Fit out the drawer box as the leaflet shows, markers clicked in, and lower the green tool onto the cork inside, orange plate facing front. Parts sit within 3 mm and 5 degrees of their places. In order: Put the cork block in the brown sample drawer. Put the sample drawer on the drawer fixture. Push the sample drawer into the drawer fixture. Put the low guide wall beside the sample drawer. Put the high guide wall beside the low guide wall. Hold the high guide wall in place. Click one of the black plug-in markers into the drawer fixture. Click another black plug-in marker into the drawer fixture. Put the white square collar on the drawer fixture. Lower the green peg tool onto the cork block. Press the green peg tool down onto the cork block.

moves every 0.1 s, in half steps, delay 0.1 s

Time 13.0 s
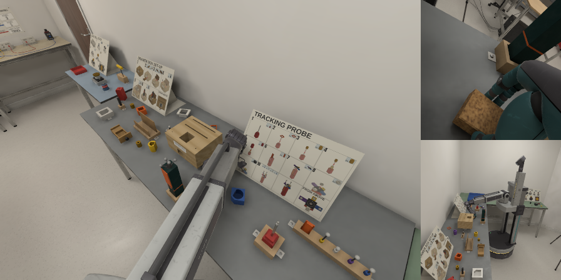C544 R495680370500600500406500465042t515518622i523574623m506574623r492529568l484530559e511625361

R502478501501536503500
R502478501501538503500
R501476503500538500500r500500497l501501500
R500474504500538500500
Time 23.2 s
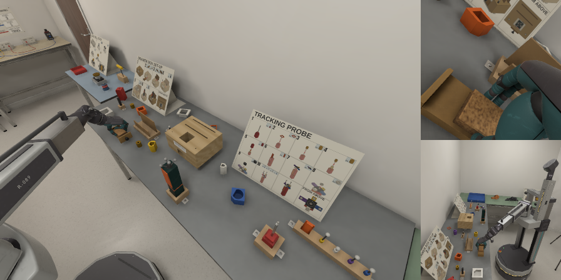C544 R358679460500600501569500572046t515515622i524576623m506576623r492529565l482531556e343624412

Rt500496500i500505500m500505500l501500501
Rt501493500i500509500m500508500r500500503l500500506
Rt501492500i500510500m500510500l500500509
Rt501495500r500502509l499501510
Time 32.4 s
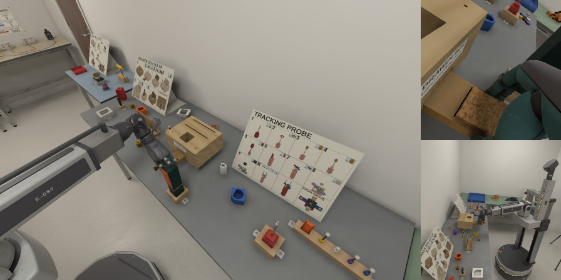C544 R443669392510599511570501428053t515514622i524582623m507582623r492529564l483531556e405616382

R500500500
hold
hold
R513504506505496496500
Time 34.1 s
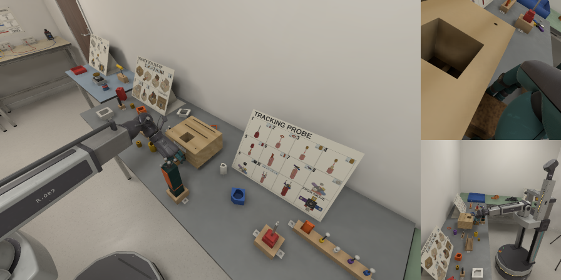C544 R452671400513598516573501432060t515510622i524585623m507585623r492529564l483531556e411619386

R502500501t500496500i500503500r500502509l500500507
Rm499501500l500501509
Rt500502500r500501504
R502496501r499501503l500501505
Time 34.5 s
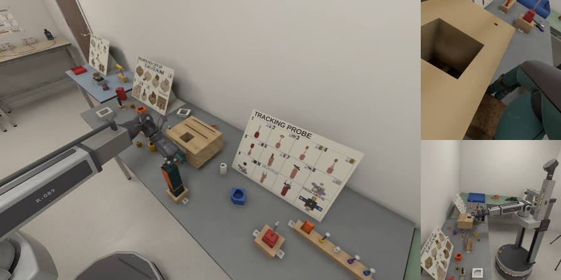C544 R452671400513598516573501432070t515505622i524590623m507589623r492530573l482531565e411619386

R500480500r499501503
R498466496501500498500t500502500m500498500r499501503l500501503
R486464484t500505500i500496500m500495500
R472466470501500498500t500508500i500493500m500492500
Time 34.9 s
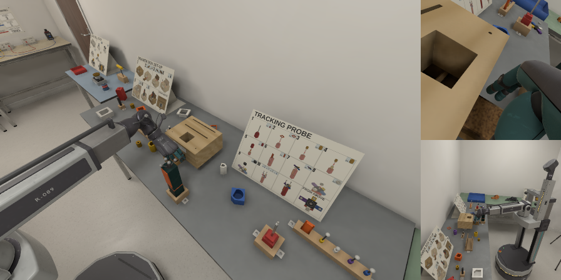C544 R452666399514598517573501432068t515506622i524589623m506589623r491531578l482532569e411615386

R453474454502502497500t500511500i500490500m500490500
R445484444503502495500i500489500m500489500
R451494450t500506500i500494500m500495500
R466506464499500497500t500504500i500495500m500495500
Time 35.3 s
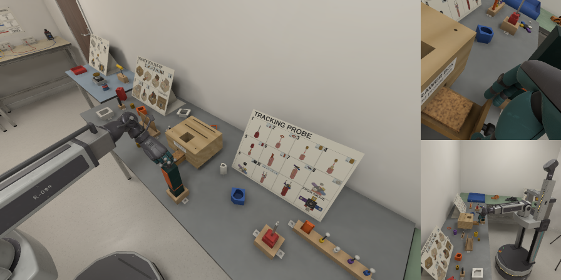C544 R442661389517597519572501431046t515517622i524578623m506577623r491531578l482532570e401611375

R485526483t500505500i500496500
R498540499t501502499i499494500m500494499r500500498l501500500
R511530512t500495500i500499500m500499500r500500499l500501501
R519514522t500497500i499500500
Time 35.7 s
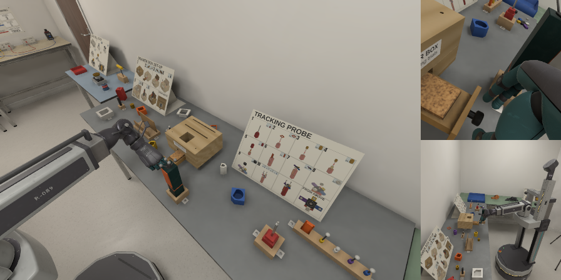C544 R439667386518597518572500431036t515521622i524572623m506572623r491531578l482532570e396615371

R530504531t500502500i500501500
R536500537t501512498i500495500m500495499r500499499l501500499
R539500539t502522494i499489498m500489497r500499496l502499496
R538500538t500501500i500501500m500501500r501500500l501500501
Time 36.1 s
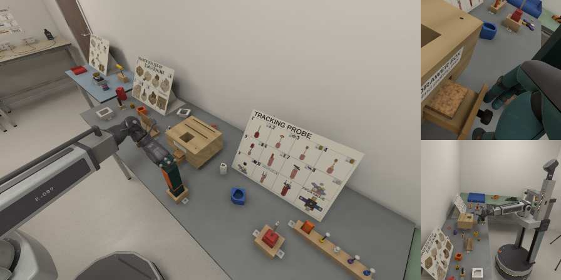C544 R445667392518597518572500431032t516524621i523571623m506571623r491531578l482532570e401616377

R534500533t499494502r500500501
R528500527i501508501l500501502
R522500521i501506500l500501501
R515500517t500498500
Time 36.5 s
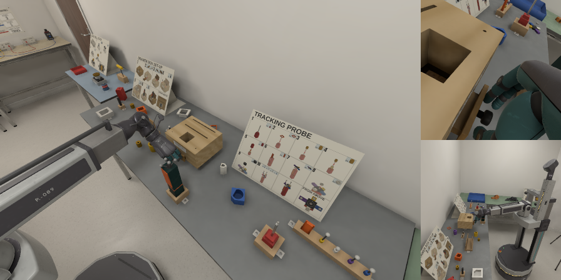C544 R451667399518597518572500431035t515523622i523573623m506573623r491531578l482532570e408616384

R509500508i501503500l500500501
Ri501501500
R503502502
hold
R500500500i502501501
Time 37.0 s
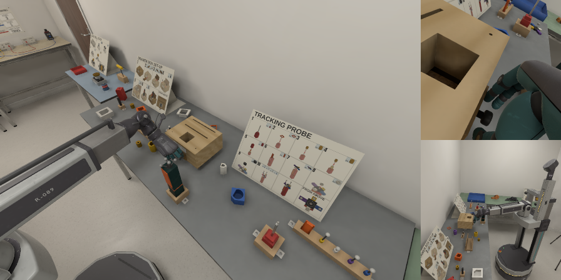C544 R453667400518597518572500431037t515522622i523574623m506573623r491531579l481532570e410617386

R490494489i502500501
R478486479
R471476482499492502500i500499500
R467470496499484502500t500502500i499492499m500498500
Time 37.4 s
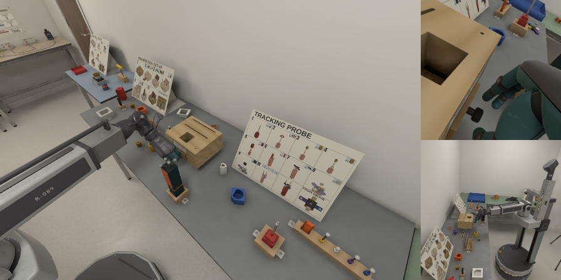C544 R449665397518597518573500431037t515522622i525575624m506573623r491531579l481532570e407615384

R463470514496474502500t500505500i499489499m500495500
R460474526495468504500t500508500m500492500
R460476534495464504500t500504500m500495500
R457480539496464502500t500504500i500497500m500495500
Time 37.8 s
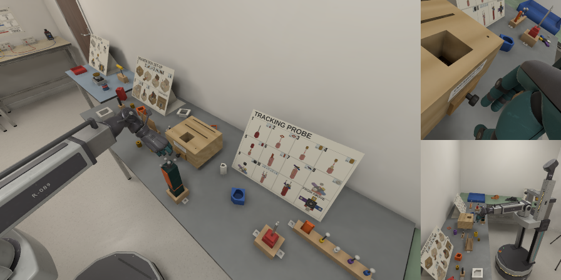C544 R441659401512598519585500447024t515528622i524564623m506567623r491531579l481532570e400610381

R455484540496464502500t500504500m500496500
R453486544495462504500t500502500i499500500m500499500
R454488547495464504500t501509497i499496499m500496498r500500498l501500499
R455492549494464501500t500501500i499500500m500499500r500500499l501500500
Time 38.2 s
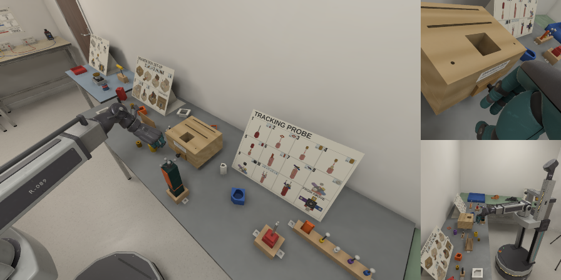C544 R430655410505598517596500473018t515531622i524563623m506564623r491531579l481532570e392606382

R453498551494464501500t500506498i500498499m500497499
R454502554496464502500t501512496i499494499m500494498r500499496l501500497
R455504557496464502500t502522491i499489497m500489496l501499496
R455506559494462501500t502516493i499492498m500492497r500499496l502499496
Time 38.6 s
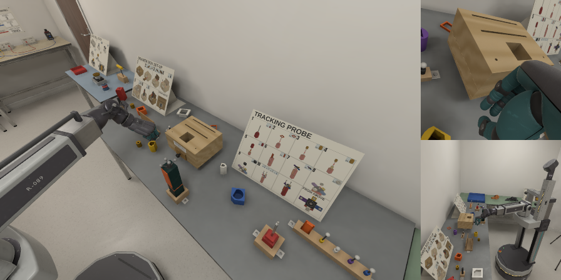C544 R420655421500599513600500499003t516541619i523558622m506559621r491531577l482532568e385605386

R455510559496462500500t499488505i501507502m500506503r500501502l500501502
R457512560496464500500l500500504
R456512562496464500500t499486505l499501505
R458510563496464500500l500501502
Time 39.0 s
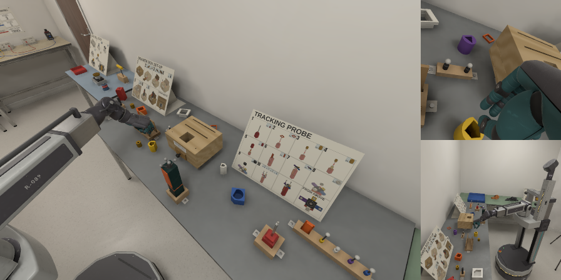C544 R410657433498600508597500526011t516536621i523562623m506561623r491531578l482532569e380606393

R458510563496464500500l500501501
R458510563496464500500
R459510564497464498500
R461508561497466498500
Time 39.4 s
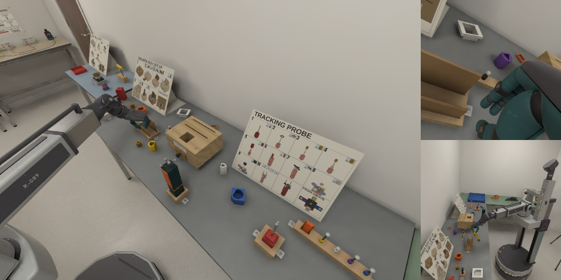C544 R400659447498600503586500551015t515532622i523563623m506563623r491532578l482532570e375608402

R466506554497470498500
R470506547498474499500
R476506537498478499500
R483504527498484499500
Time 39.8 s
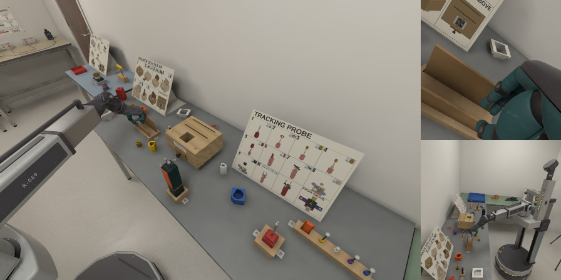C544 R392661458499600500573500568016t515532622i523563623m506563623r491532578l482532570e372609410

R490502515500492500500
hold
hold
hold
hold
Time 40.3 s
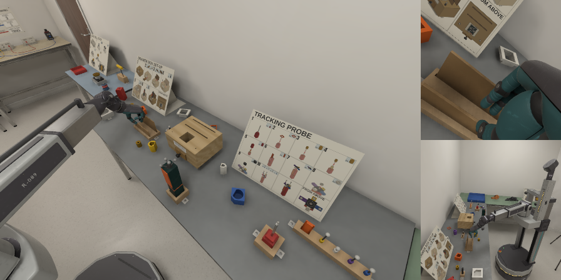C544 R390661460500600500570500572016t515532622i523563623m506563623r491532578l482532570e370609413

R499518513500498500500t500501500i500499500m500499500
R497536524
R496548521500498500500
R498548511
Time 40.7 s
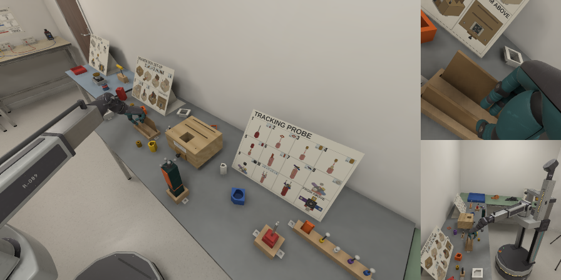C544 R390666463500600500569500572014t515533622i523562623m506562623r491532578l482532570e370613416

R501542503
R502534501
R502518501
hold
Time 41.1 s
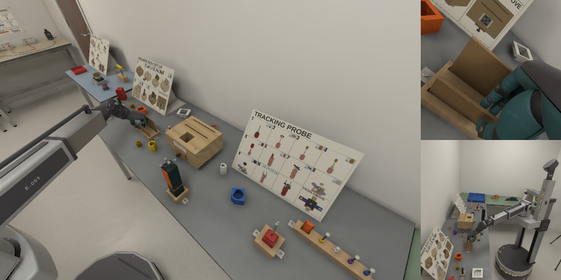C544 R389675464500600500569500573014t515533622i523562623m506562623r491532578l482532570e370620417

hold
R503500499t500503500i500496499m500496500
Rt500505500i500495499m500494500
hold
Rt500504500i500499500m500494500
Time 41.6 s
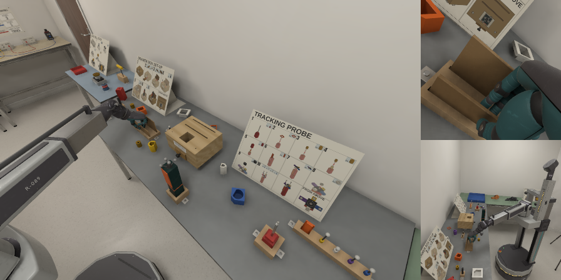C544 R389675464500600500569500573009t515535622i523559622m506559623r491532578l482532570e370621417

Rt499504500i500498500m500494500
Rt499500500i500496499m500499500
Rm500500499
Rt500500499i500496499
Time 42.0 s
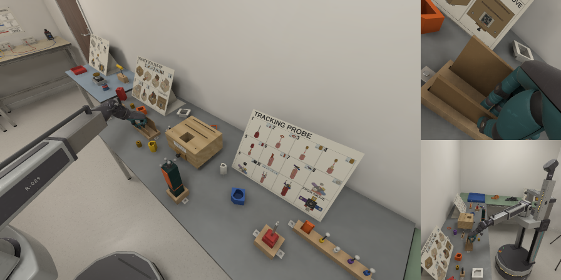C544 R389675464500600500569500573003t515537623i523556621m506555624r491532578l482532570e370621417

Rt501507498i500501500m500495498
Rt501512496i499499500m500493498r500499496l501499497
hold
Rt501509497i499497499r500499496l502499496
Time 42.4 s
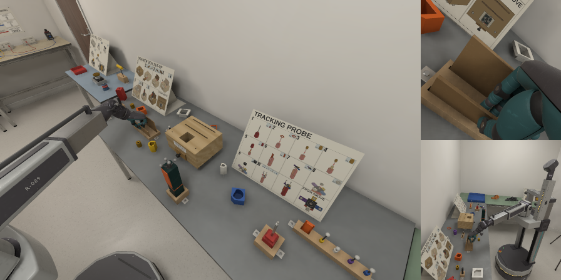C544 R389675464500600500569500573002t515538622i524555621m507554623r491531578l482532569e370621417

Rm499493497r500499496l502500496
Rr500499496l502500496
Rr500499496l501499496
R503488499r500499496l501499496
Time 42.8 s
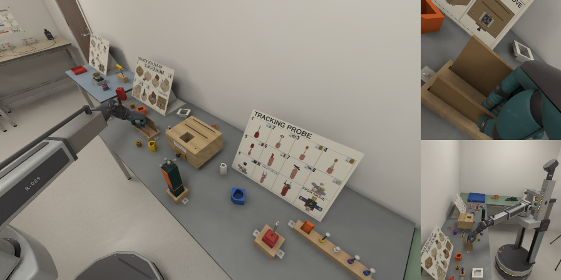C544 R389675464500600500569500573001t515538622i523555621m507554624r492530573l484531563e370621417

R503464499
R513442494r500499496
R533430485
R554424475t500509497r500500496l500501499
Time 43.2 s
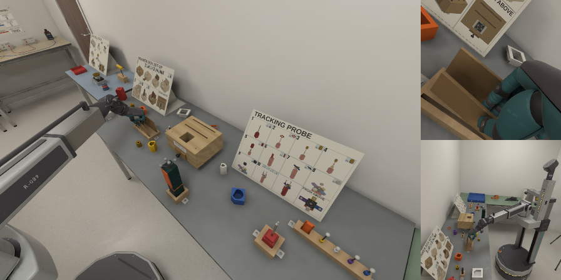C544 R391666463500600500569500573001t516538622i523555621m507553623r492529569l484530560e371615416

R569422470
R578426467
R583432463
R587438460r500500497
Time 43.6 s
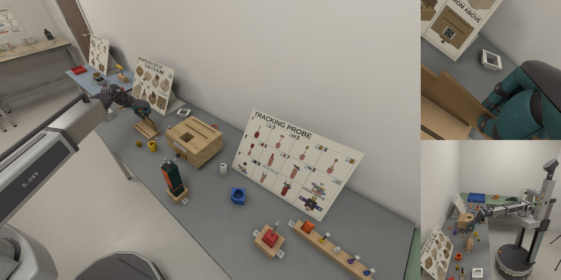C544 R406650457500600500569500573001t516538622i523555621m507553623r492529567l483531558e382601411

R590442460
R592448459
R595456458
R599462456
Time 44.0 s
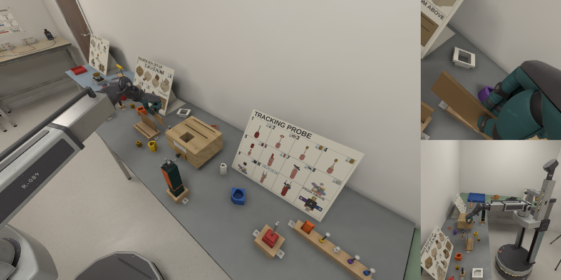C544 R425638448500600500569500573001t516538622i523555621m507553623r492529566l483531558e398591403

R600472454
R600482454
R602492455
R604500455
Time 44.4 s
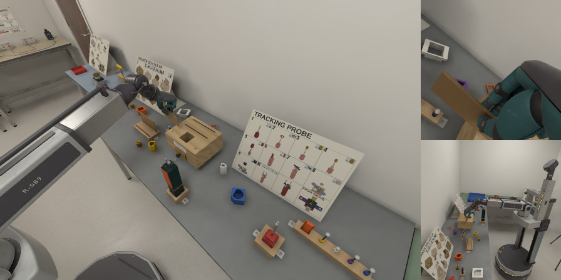C544 R446633439500600500569500573001t516538622i523555621m507553623r492529566l483531558e415585395

R602508455501500498500
R592514459
R579516465
R566514471t499508497i500498499m499493497
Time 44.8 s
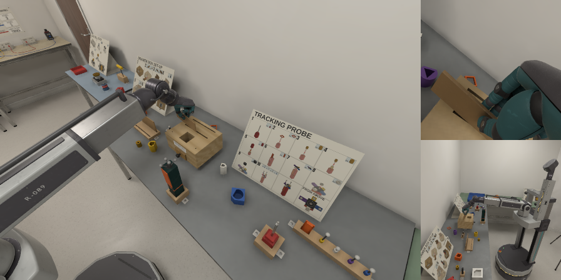C544 R466635430500600500569500573001t516538622i523555621m507553623r492529566l483531558e433587388

R555512476
R536510485
R516504494
hold
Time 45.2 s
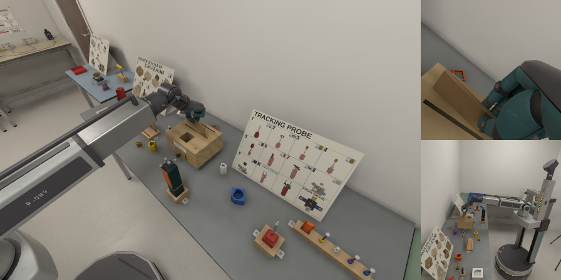C544 R476637425500600501569500573001t515538622i524556621m506553623r492529566l483531558e443589384

hold
hold
R500500500500494500500
R500500500500488500500
R500500500498486499500
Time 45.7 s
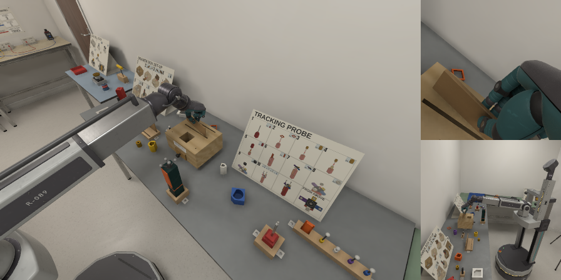C544 R476637425500600500567500574001t515538622i524556621m506553623r492529566l483531558e444589383

R500500500498486499500
R500500500500486500500
R501500498500488500500
hold
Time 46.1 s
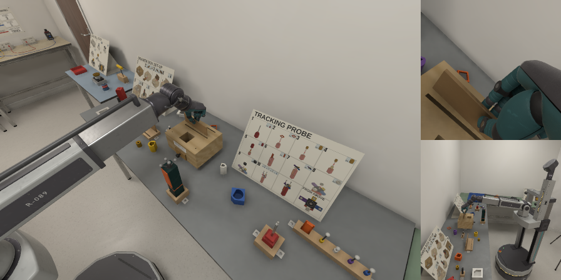C544 R476637425501600500559500580001t515538622i524556621m506553623r492529566l483531558e446589382

hold
hold
R498508499497500498500
R495514497494500494500
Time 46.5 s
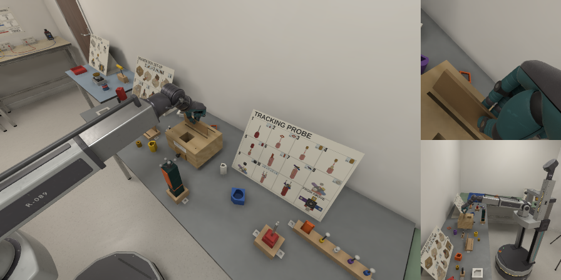C544 R476637425501600500557500582001t515538622i524556621m506553623r492529566l483531558e446589382

R496514500
R497510501
R502504501498500499500
hold
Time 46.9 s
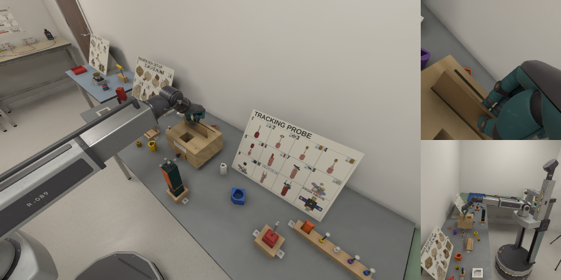C544 R476640424504600497557500582001t515538622i524556621m506553623r492529566l483531558e445591382

hold
R500500500
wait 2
R502502501
R503504499
R500506500
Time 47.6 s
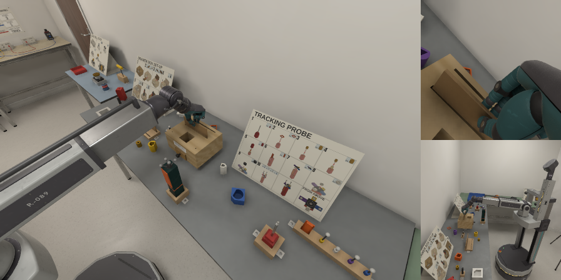C544 R476640424504600497557501582001t515538622i524556621m506553623r492529566l483531558e444591382

R498508503
R498508503502500501500
R500508500502500504500
R502510497504500505500
